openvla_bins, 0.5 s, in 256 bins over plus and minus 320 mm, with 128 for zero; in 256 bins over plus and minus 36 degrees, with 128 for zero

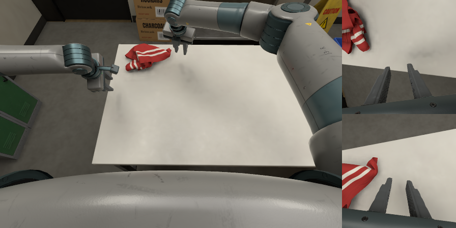R 50 -320 811, 12 12 99, 93 33 -15, 34. L -274 -136 720, -3 8 100, 9 99 -8, 40. Base. Head 0 63. Camera 1473, 0 -45 -89

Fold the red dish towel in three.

112 113 143 141 103 70 62 128 128 128 128 128 128 80 128 128 128 128 128
